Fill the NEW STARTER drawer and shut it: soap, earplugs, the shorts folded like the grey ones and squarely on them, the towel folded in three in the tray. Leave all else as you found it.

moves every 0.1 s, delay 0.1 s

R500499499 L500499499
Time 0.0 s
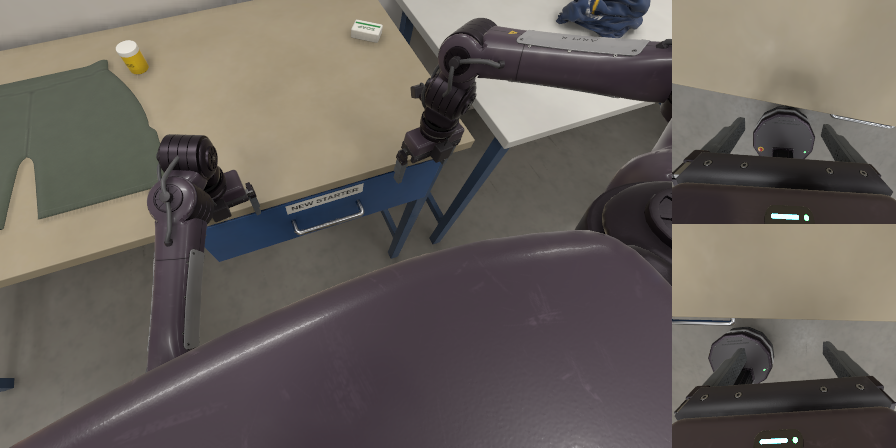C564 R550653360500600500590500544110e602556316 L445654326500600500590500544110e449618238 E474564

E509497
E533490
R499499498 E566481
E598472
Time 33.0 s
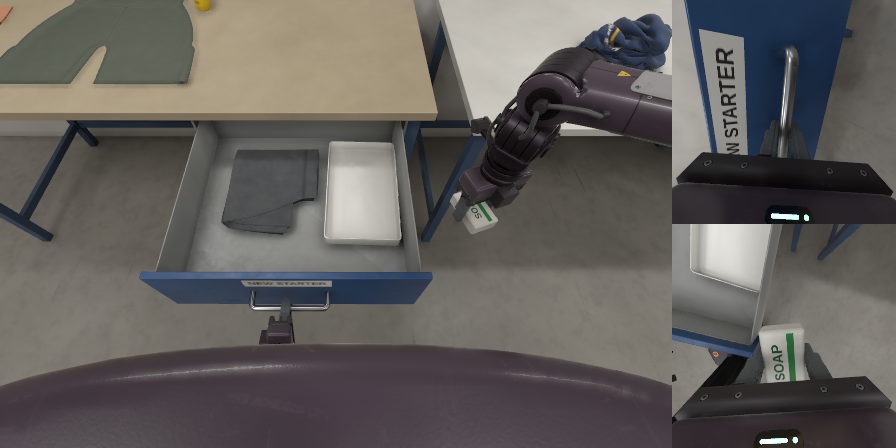C561 R569639335500600500594500535052e617545284 L473691303499542591500591458014e416617243 E500560

L500500486e500501490
L500500490e500501493
hold
hold
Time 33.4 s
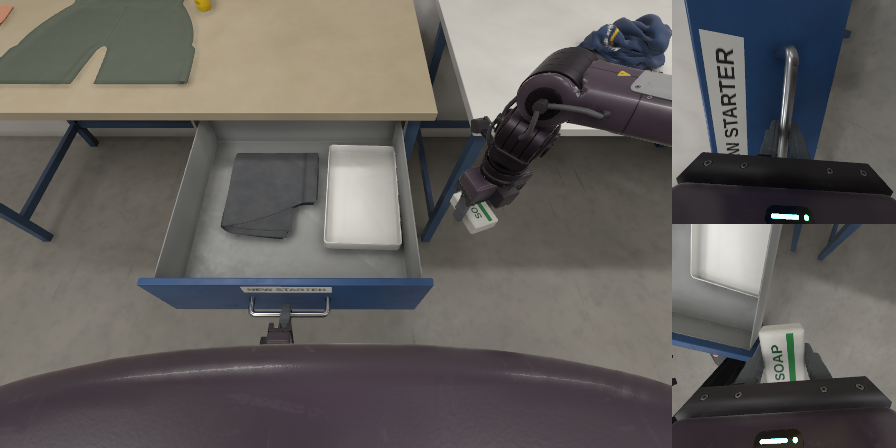C561 R569639335500600500594500535052e617545284 L473691301499542591500591458014e416617240 E500560

hold
L501500491
L501500487e500500491
L501500485e500500487
L501500485e500500488
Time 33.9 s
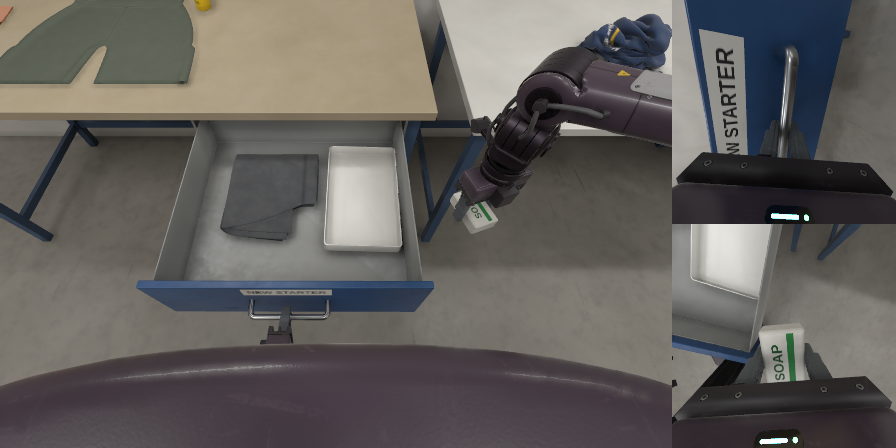C561 R569639335500600500594500535052e617545284 L473691298499542591500591458014e416617238 E500560

L501500484e500500489
L501500481e500499488
L501500481
hold
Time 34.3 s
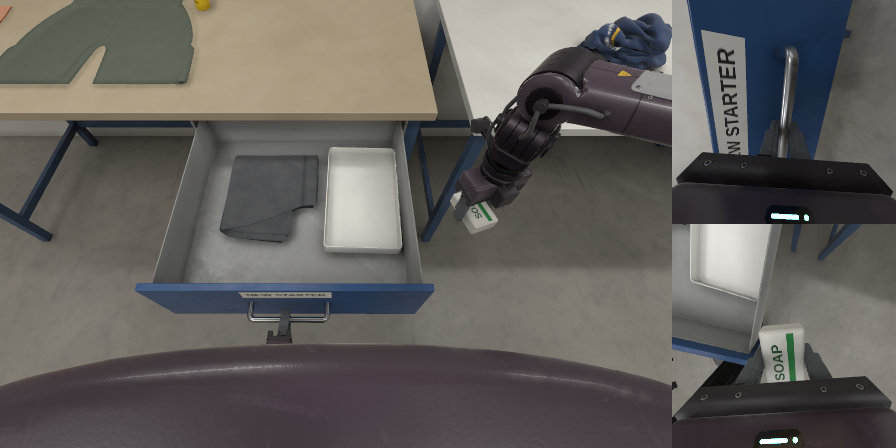C561 R569639335500600500594500535052e617545283 L473690296499541591500591459014e416617233 E500560

hold
hold
L501502489
L501502492e498499494
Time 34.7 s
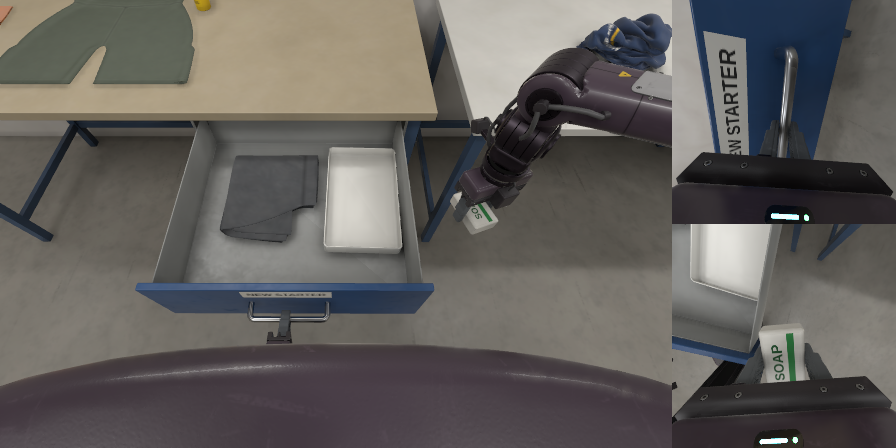C561 R569639335500600500594500534052e617545283 L473690296498541591500591459014e416617233 E500560

L501502495e498499493
L500502498e498499495
L500502499
hold
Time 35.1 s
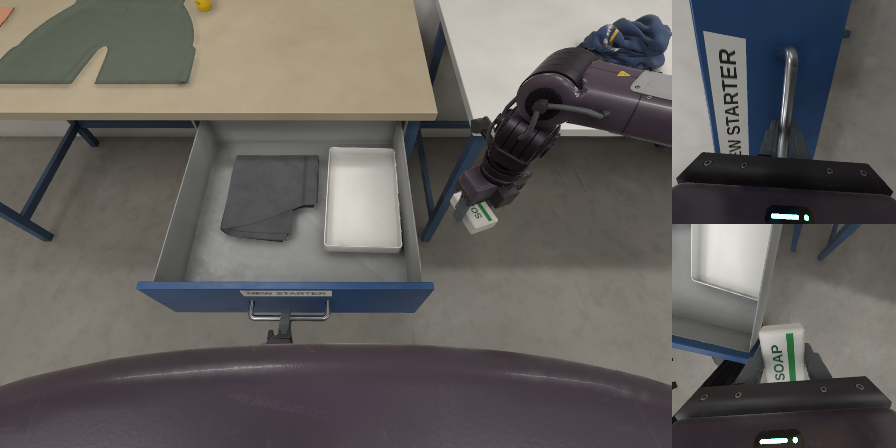C561 R569639335500600500594500535052e617545285 L473690298499542591500591458014e416617232 E500560

hold
L500502499499501500526
hold
hold
hold
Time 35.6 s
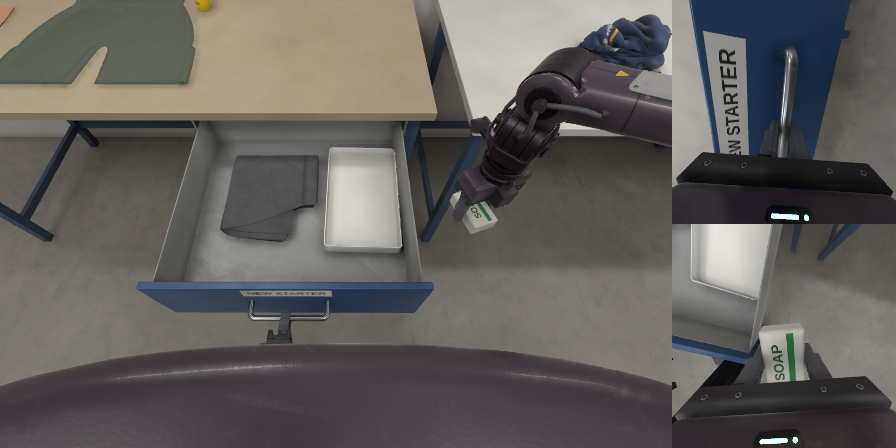C561 R569639336500600500594500535052e616545285 L473690297499542591500591458014e416617232 E500560

hold
hold
hold
L500500497500500500500
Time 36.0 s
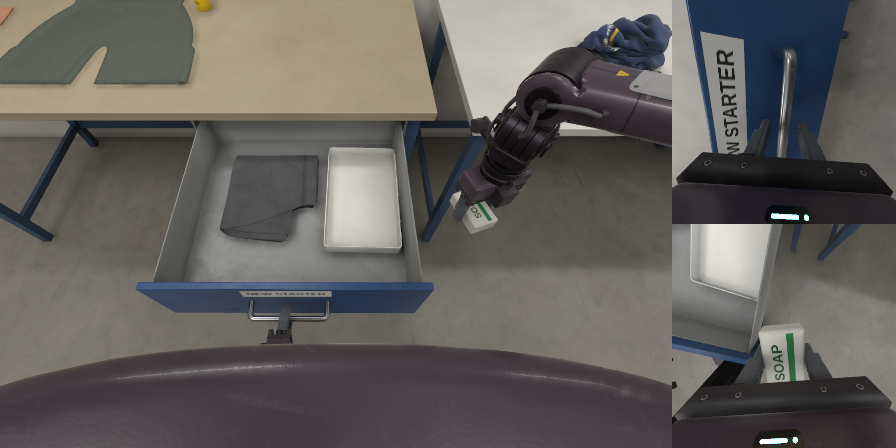C561 R569639335500600500594500535052e616545284 L473691297499543590500590457040e416617232 E500560

hold
L499500499
hold
hold
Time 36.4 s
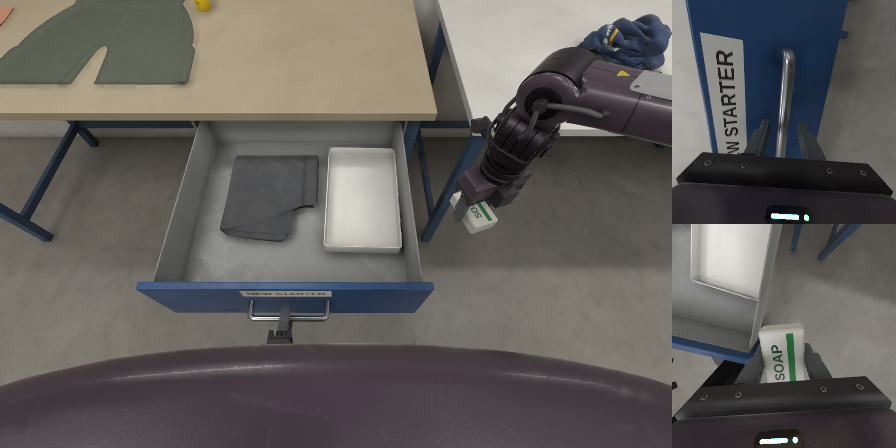C561 R569639335500600500594500534052e616545285 L473691297499543590500590457040e416617232 E500560

hold
hold
R496499498500498500500 L499497495
R493500498500496500500 L498495490e497498490
R489502498500494500500 L497493484e496497483
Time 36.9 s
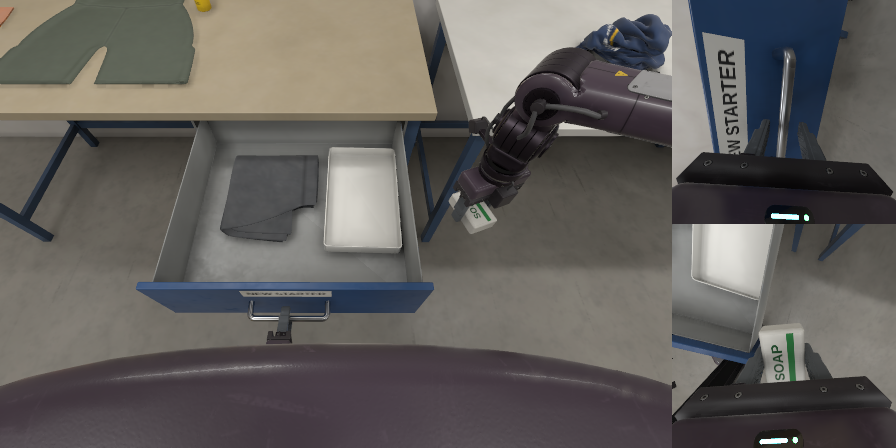C561 R568639335500600500593500537052e616545285 L473690296499543590500590457040e415617232 E500560

R485503498500491500500 L496491480500499499500e494495481
R483503498500489500500 L493487480498498497500e489491480
R482503498501489500500 L490484482496497494500e483487480
R482503497501489500500 L488484489494495491500e480485483
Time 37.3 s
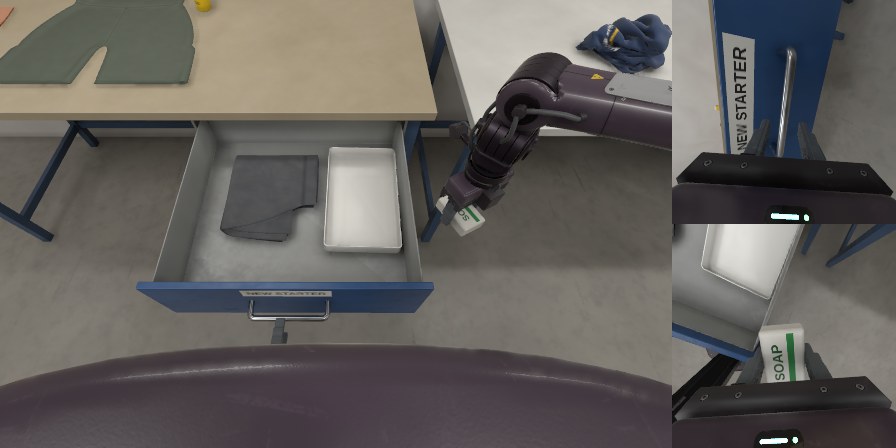C561 R562641335500600500587500549052e613546288 L471685288499545589504589455040e412614223 E500560

R482503497500489500500 L487484495493494489500e480484486
R481503498500489500500 L487484498492493488500e480483489
R481504499500489500500 L488484498492493488500e480483494
R482504498500489500500 L488485498492494489500
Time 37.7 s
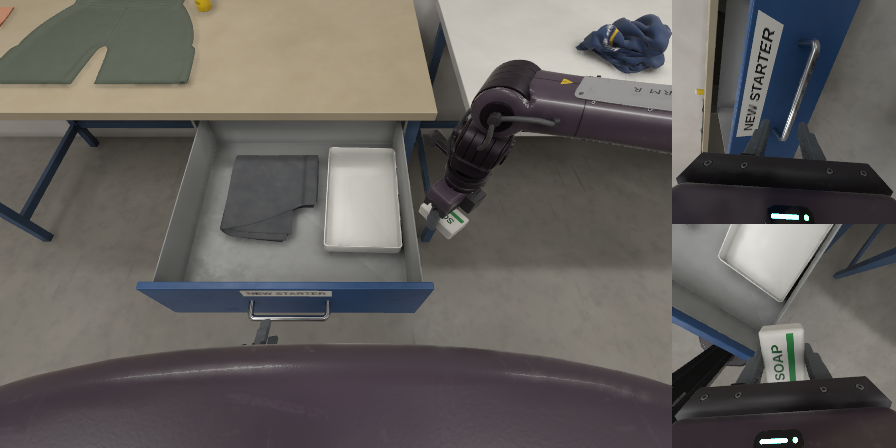C561 R554643334500600500577500564052e609546292 L465678286499555583523581446040e403607217 E500560

R482503497500489500500 L488485498492494489500
R482503497500488500500 L488484498492493488500
R482503498500488500500 L488484498492493488500
R482503498501489500500 L489485498492493488500
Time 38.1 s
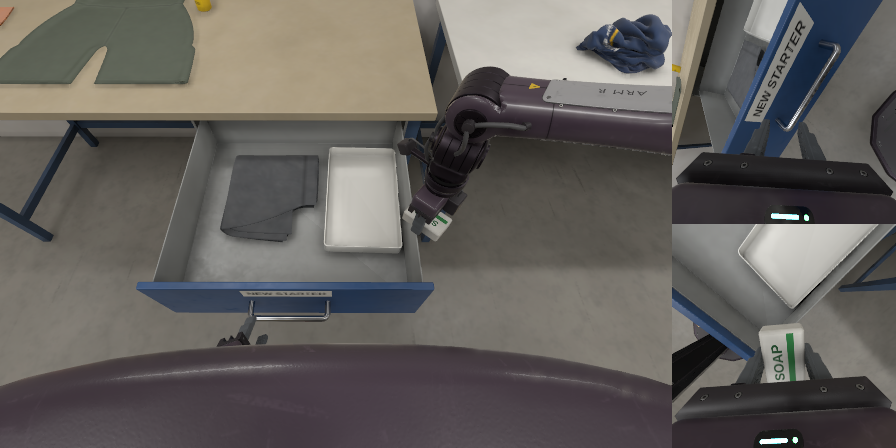C561 R547645334500600500565500576052e604547297 L460671285502565576543568440040e394599217 E500560

R482504497501489500500 L489485498492493488500
R482504497500489500500 L489484499492494489500
R483504498500489500500 L489484499492494489500
R483503498500489500500 L488483500492493489500
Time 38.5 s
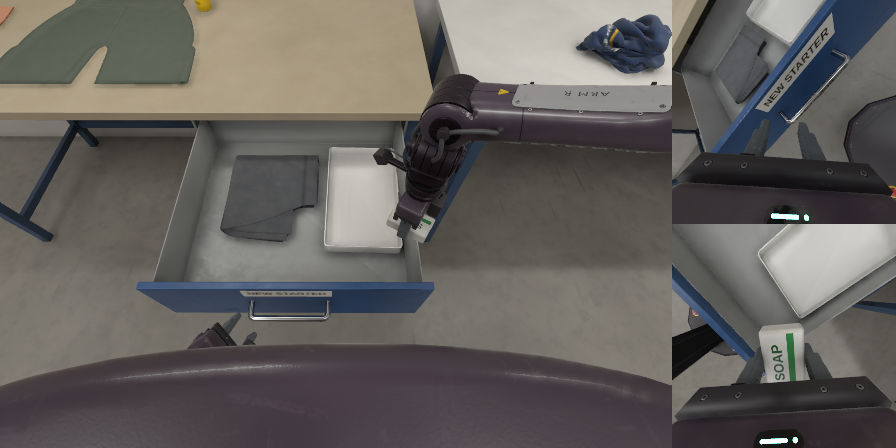C561 R539647333500600500551500586052e599548301 L455665285507574567559551438040e384587221 E500560

R482503498500489500500 L488483500492492489500
R482503498500488500500e483499510 L488484502492492489500
R483504497501488500500e484498508 L487484505492492490500
R483505497501489500500 L486483508491491491500
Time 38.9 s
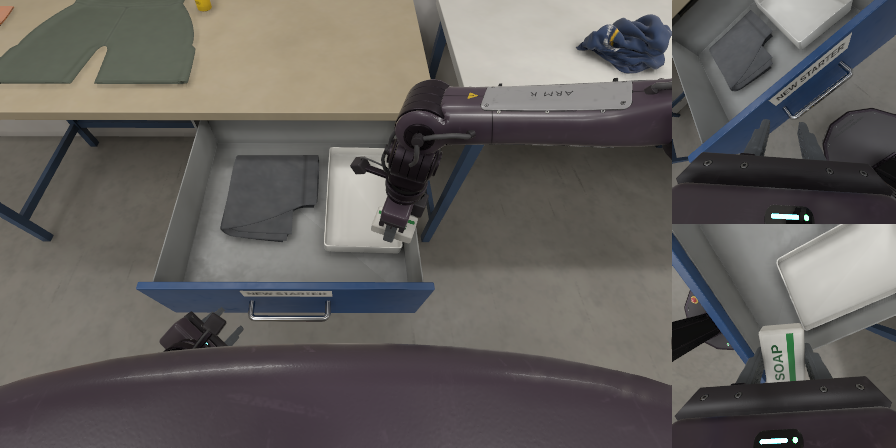C561 R531649332500600500534500594052e592548305 L450657286512580559574532441040e375570229 E500560

R484506498500490501500 L486484508491490492500
R489506498500492501500 L489489506494492495500
R494504498500495500500 L493493505496495497500
R496503498500496500500 L495495504497496498500
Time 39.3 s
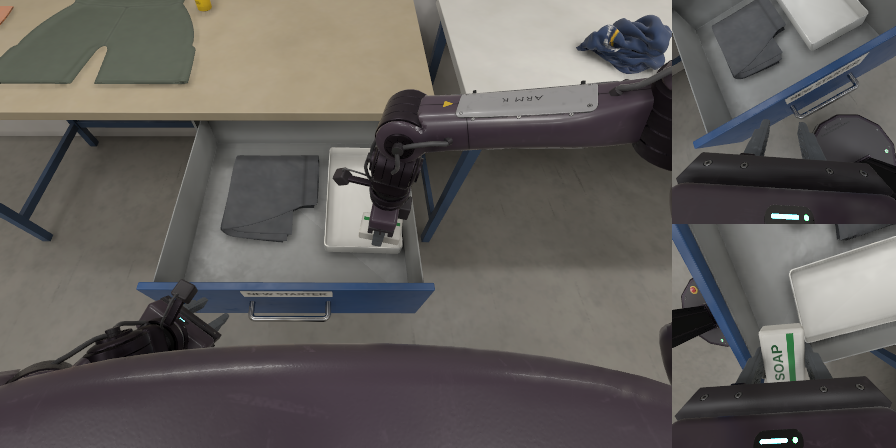C561 R524652331500600500521500598052e587550307 L444652289513585551583518448040e371550238 E500560

R495503498500497500500 L494495504498496498500
R495504498500497500500 L491496504498495499500e501482513
R496504499500497500500 L491496505497496499500e505476526
R494508499500495500500 L495494508495496498500e509473532
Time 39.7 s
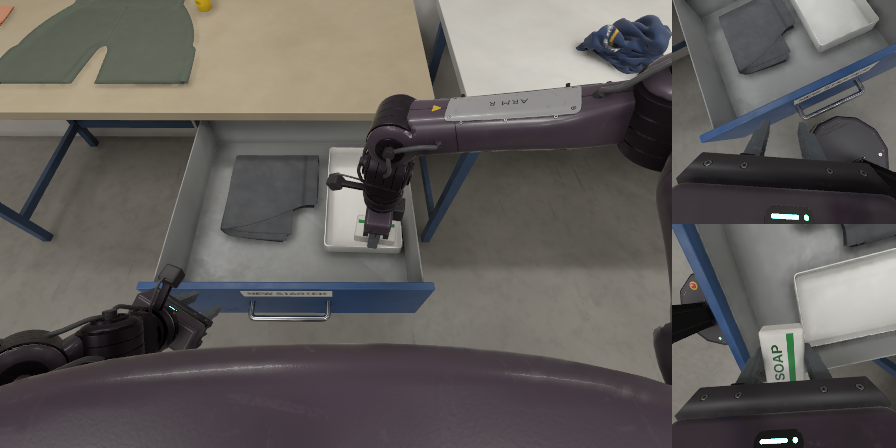C561 R522654331500600500516500599052e584551308 L440650292512586549587515453040e371542243 E500560

R490516499501493500500 L491489516494492498500e509472523
R489523499501493500500 L484487522492488498500e507476511
R491527498500495501500 L479486524491487499500e505484505
R494528498500496500500 L477486523491486500500
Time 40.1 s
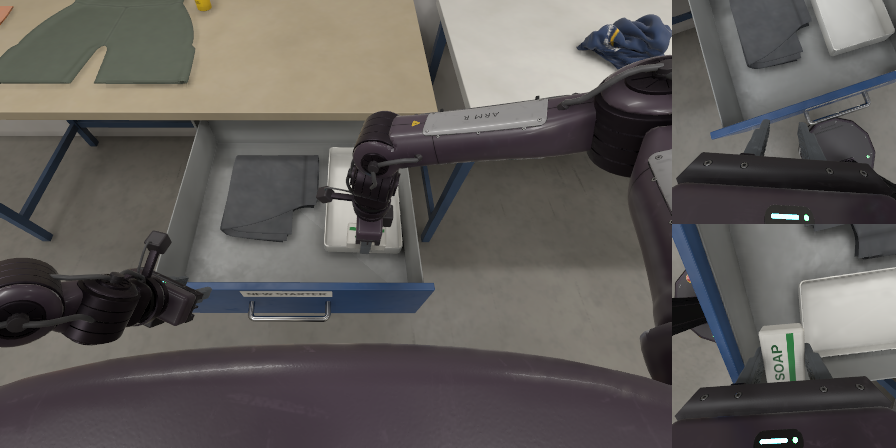C561 R517662331500600500506500600052e578554309 L435646300509591541593508464040e375530252 E500560

R496528499 L477486523491486499500
R497528499501498500500 L478486523491486499500
R497529498500498501500 L479486523491487499500
R497527499500498501500e487515499 L481487521491488499500
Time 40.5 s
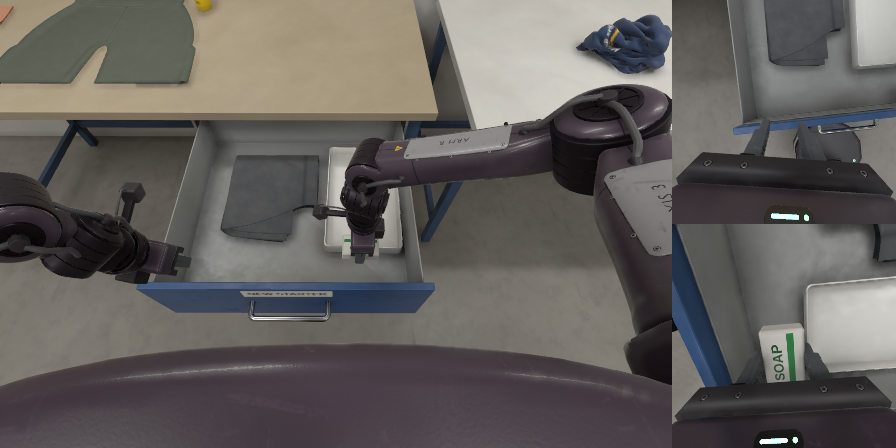C561 R515676331500600500502500600052e573562310 L425640311503596530599502483040e376527254 E500560

R497523499e487512499 L484488519492489500500
R498517499501499500500 L487491515494491500500
R500513499500498500500 L491493510496494500500
R499508499 L494494506498496500500e502499506
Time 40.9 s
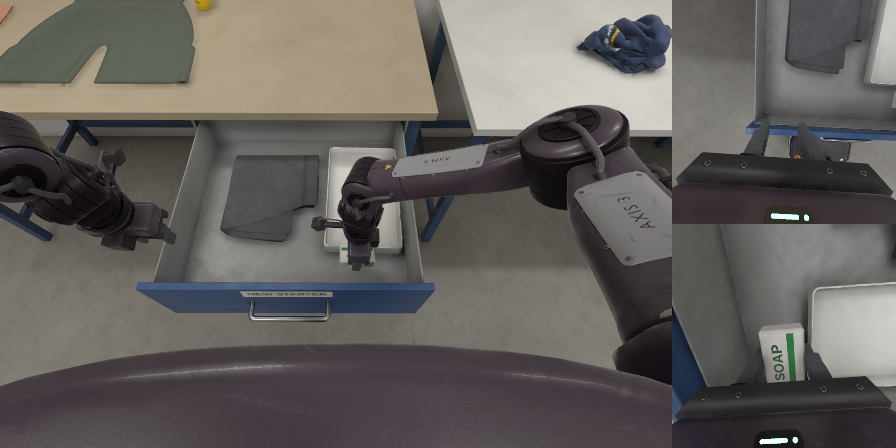C561 R514686331500600500500500600052e568568309 L418636319500598519600500498040e379522259 E500560

hold
hold
L500499499500500500500
L501499499
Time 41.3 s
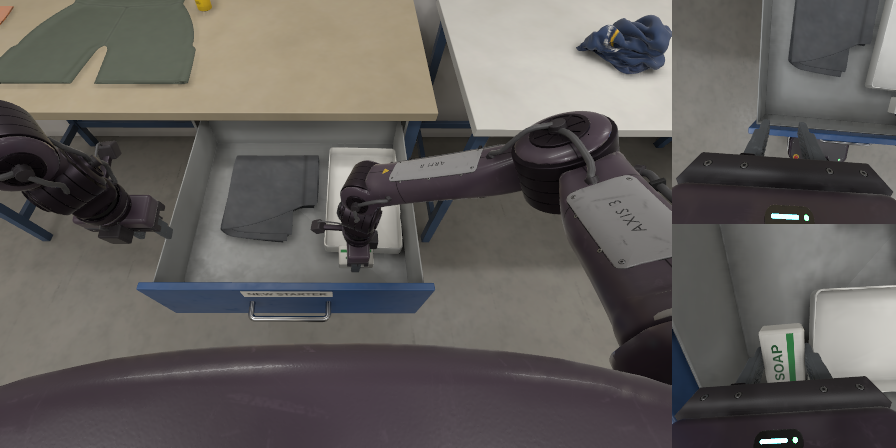C561 R514687331500600500499500600052e567570309 L417635321500598518600500501040e380522260 E500560

hold
hold
hold
R502499500 L502499499
hold
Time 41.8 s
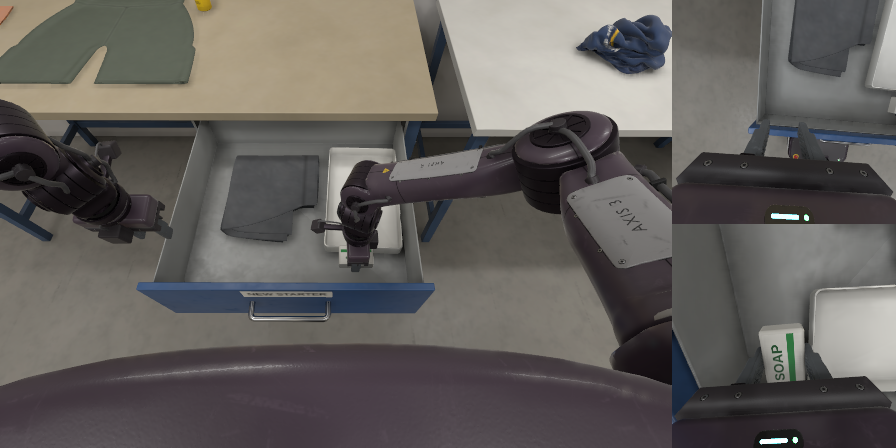C561 R514687331500600500499500600052e567570308 L417635321500598518600500501040e380522260 E500560

R502499500
hold
hold
R501505499
R501511498
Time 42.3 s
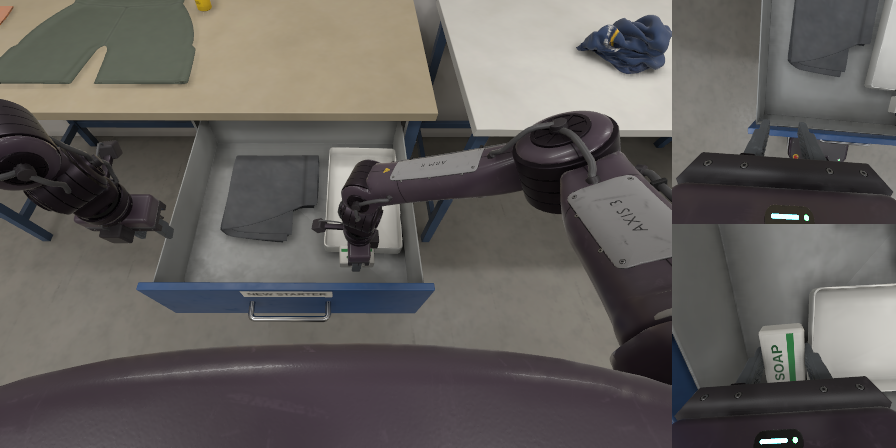C561 R514687331500600500499500600052e567570308 L417635321500598518600500501040e380522261 E500560

R501518497
R501524497
R500525497501500500500
R500524497e491523491
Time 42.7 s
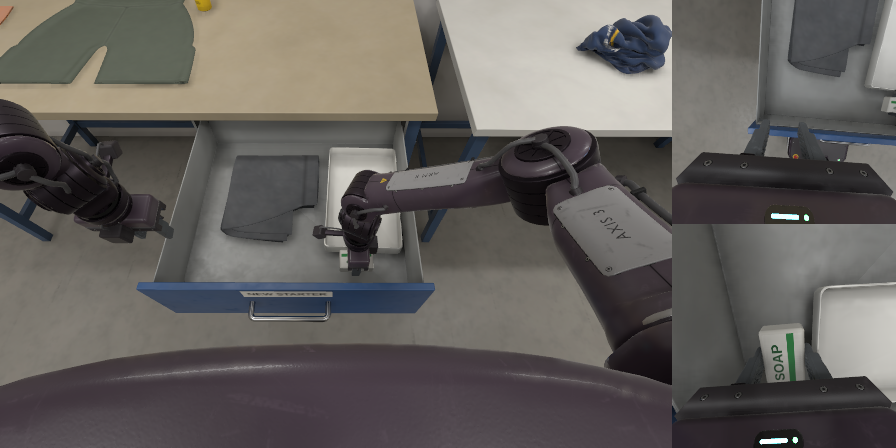C561 R514696331500600499499501600052e564575307 L417635321500598518600500501040e380522261 E500560

R501521498
R502517498
R501511499
R500508499
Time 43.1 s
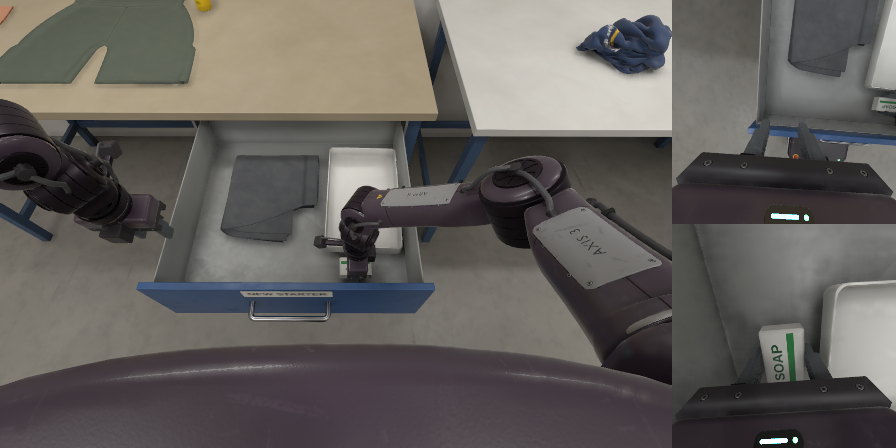C561 R514705330500600500499500600052e561583303 L417635321500598518600500501040e380522261 E500560

R500505499
R501503499
hold
hold
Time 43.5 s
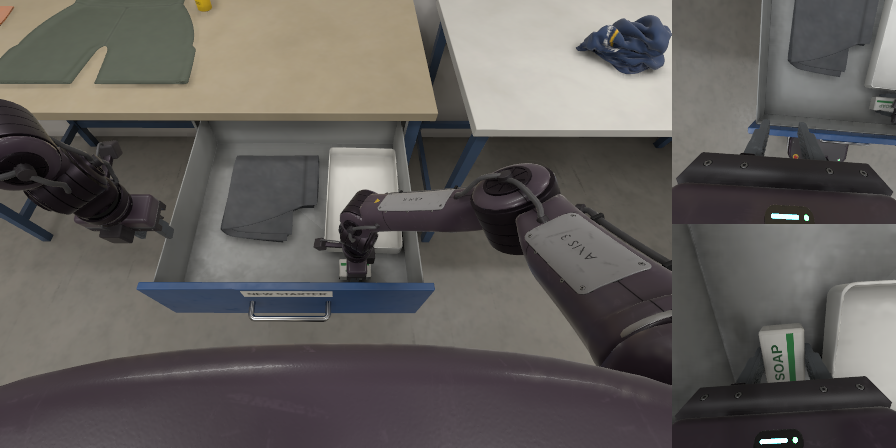C561 R514708330500600500499500600052e559585303 L417635321500598518600500501040e380522261 E500560

R501501499
R501499498
hold
L501498498
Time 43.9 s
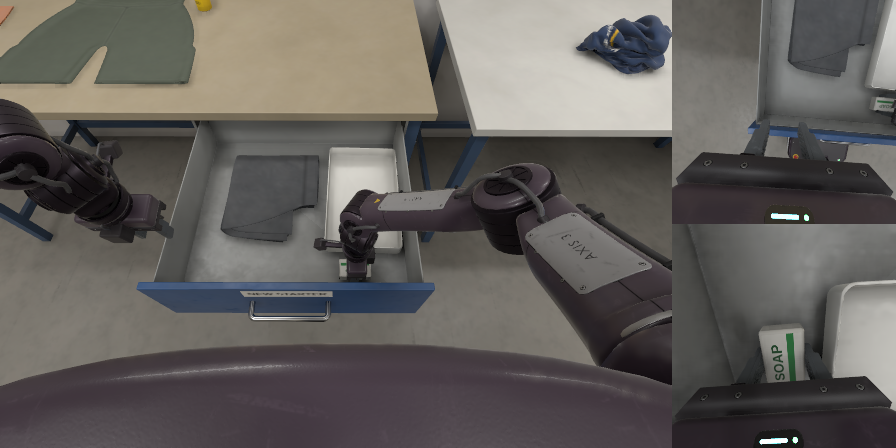C561 R514707330500600500499500600052e560585303 L417635321500598517600500501040e380522261 E500560

hold
hold
R501499499500500500516
hold
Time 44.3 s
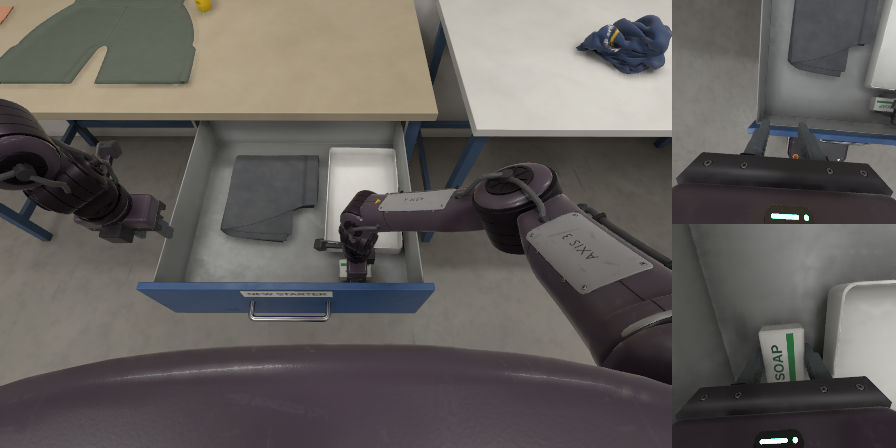C561 R514707330500600500499500600052e560585303 L417635321500598518600500501040e380522261 E500560

hold
hold
hold
hold
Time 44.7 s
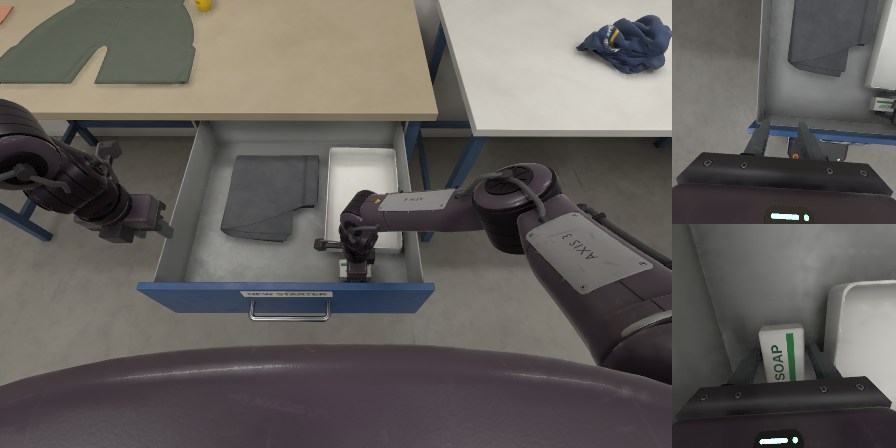C561 R514707330500600500499500600068e560585303 L417635321500598518600500501040e380522261 E500560

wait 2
R501493500
R501485500
R501477499
R501471499
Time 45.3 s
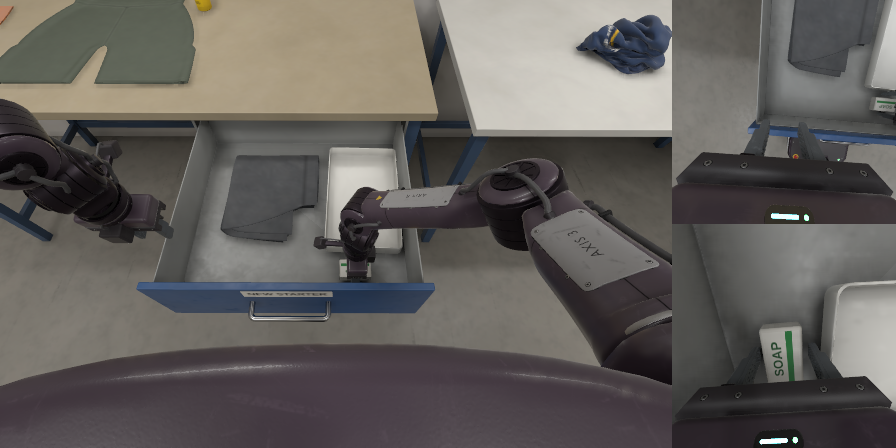C561 R514704330500600500499500600068e562583304 L417635321500598518600500501040e380522261 E500560

R501466499
R501463499e510477509
R500462500
R501462500
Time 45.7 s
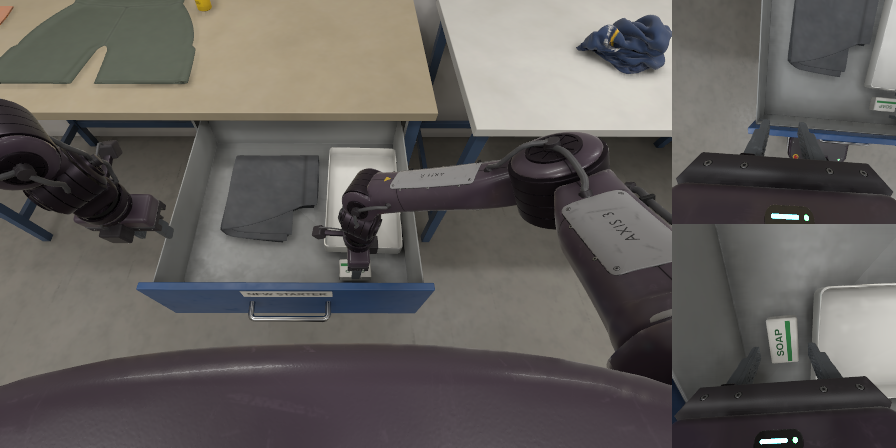C561 R514690330500600501499499600068e568574307 L417635321500598518600500501040e380522261 E500560

R501462499
R502462499500501500503
R505462501500504500500
R509463502500507501505
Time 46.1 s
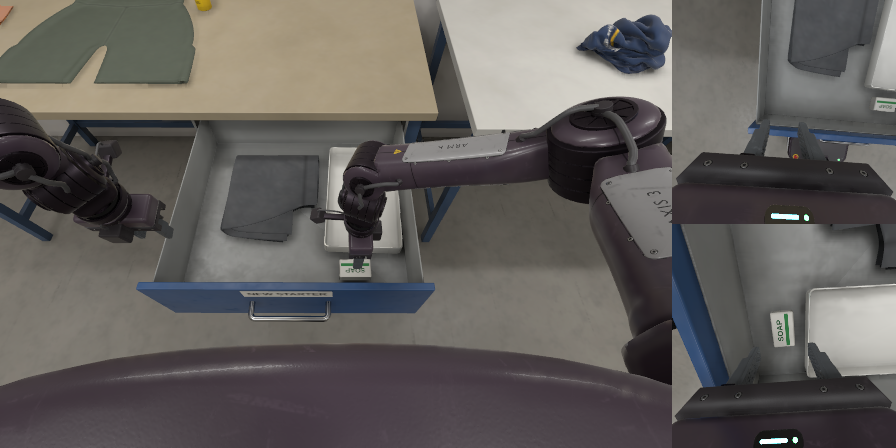C561 R514673330500600501500499600068e574564309 L417635321500598518600500501040e380522261 E500560

R513466502500511502500e519481498
R517471502501514502507e520484496
R518477503501515501500
R518481503501516501500
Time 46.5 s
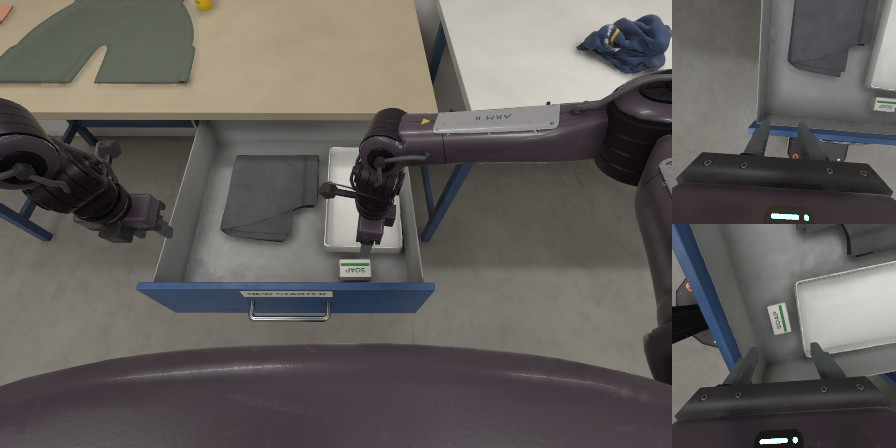C561 R519658332498600502516498599075e584556308 L417635321500598517600500501040e380522261 E500560

R518485504501516502500
R518487504501515502504
R518488503501515502500
R518488503502515502500
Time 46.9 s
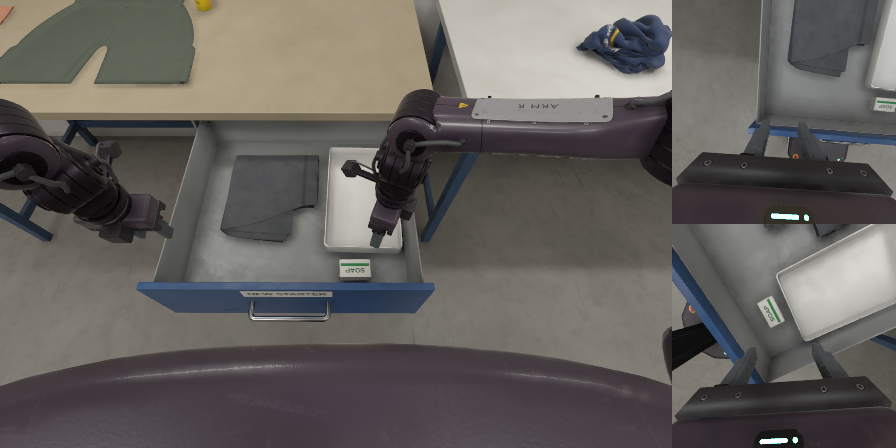C561 R527651334496600504539497592079e593554304 L417635321500598518600500501040e380522261 E500560

R518488503502515501500
R518488503501515501505
R518488504501516502500
R518488504501516502500
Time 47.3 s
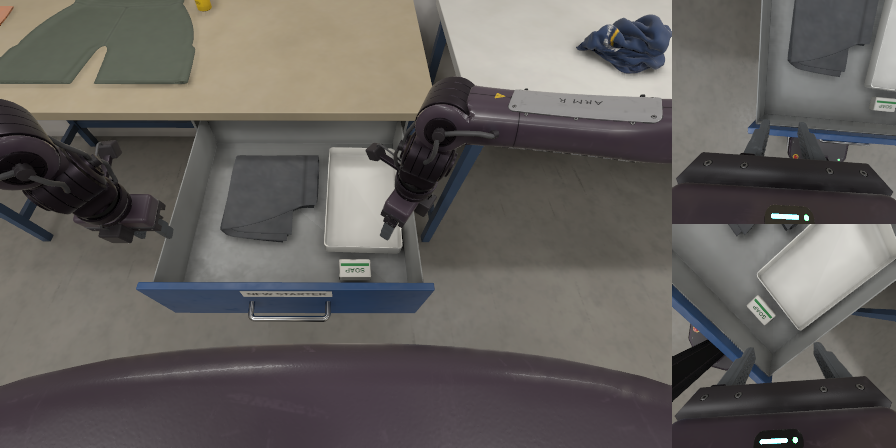C561 R535646336496600508560496580084e600552300 L417635321500598518600500501040e379522261 E500560

R518488503501515502500
R518488503501515502504
R518488503501515501500
R518488504502515501500e511493491
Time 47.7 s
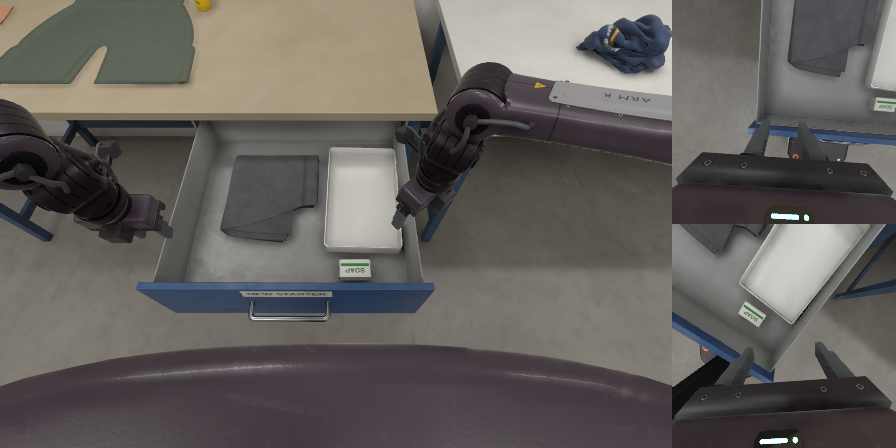C561 R542641338495599510577498563088e607551294 L417635321500598518600500501040e379522261 E500560

R518488504502516502500
R518488503501516502505
R518488503501515501500
R518488503501515501500
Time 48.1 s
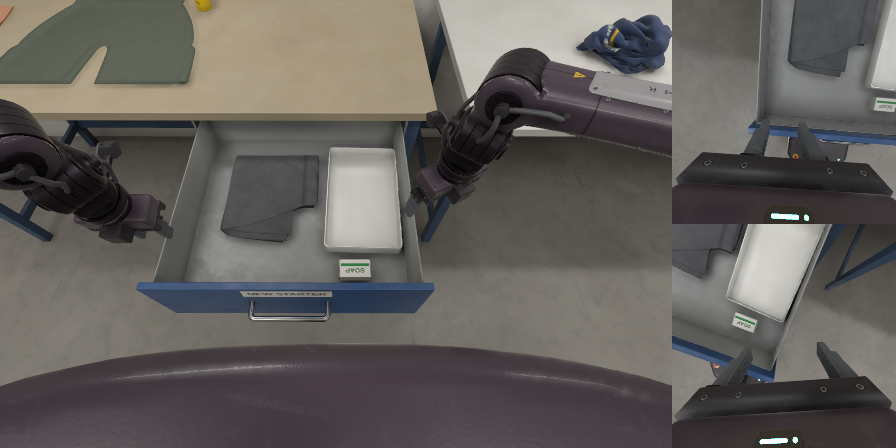C561 R550635340495599514590498543093e612549290 L417635321500598518600500501040e379522261 E500560

R516489503501513502500
R513491502501511501500
R510493501501509500500
R507495501501506501503
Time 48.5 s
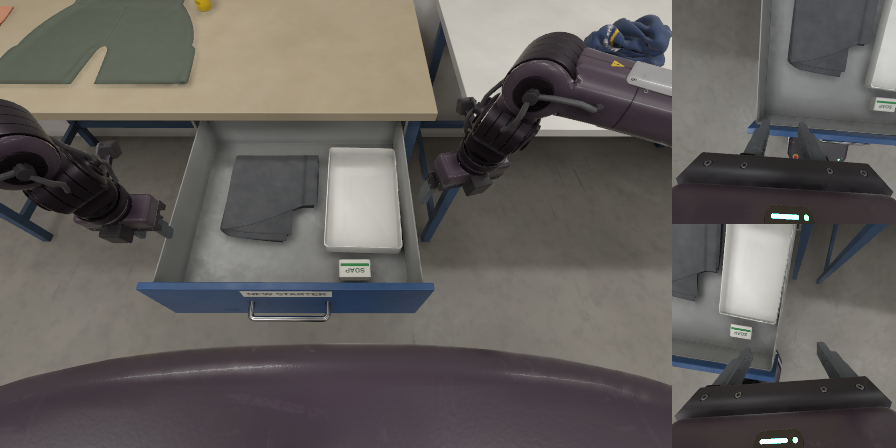C561 R557631341496599516597500523093e616548286 L417635321500598518600500501040e379522261 E500560

R504497500
hold
hold
hold
